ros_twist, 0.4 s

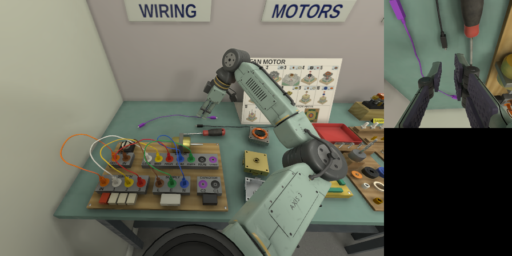R 769 -34 95, 5 40 -92, -99 13 0, 19. Base. Camera 238 2 502, 73 2 -69, 2 -100 0

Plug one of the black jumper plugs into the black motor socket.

twist: {linear: {x: 0.024, y: -0.005, z: -0.061}, angular: {x: 0.12, y: 0.00, z: 0.27}}
gripper: {position: 0.019}
cmd_vel: {linear: {x: 0.000, y: 0.000}, angular: {z: 0.000}}
